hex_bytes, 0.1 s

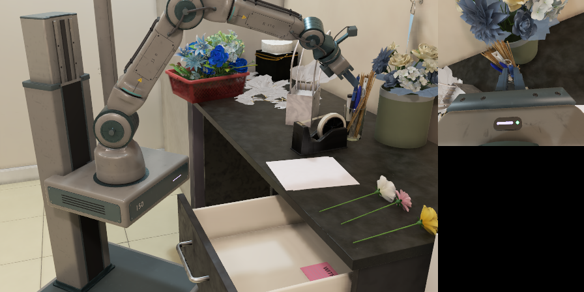R 401 347 1362, 67 68 30, 18 24 -95, 11. Camera 711, 0 38 93, 100 1 0

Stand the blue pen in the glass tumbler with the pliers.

7B080283A800800800ED2
